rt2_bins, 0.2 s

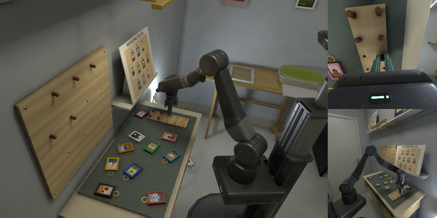R 387 -446 52, 0 0 -100, -38 -93 0, 11. Base. Camera 574 741 953, -10 -80 -59, -100 8 6

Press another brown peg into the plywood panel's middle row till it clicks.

0 135 137 148 122 116 131 255 128 128 128
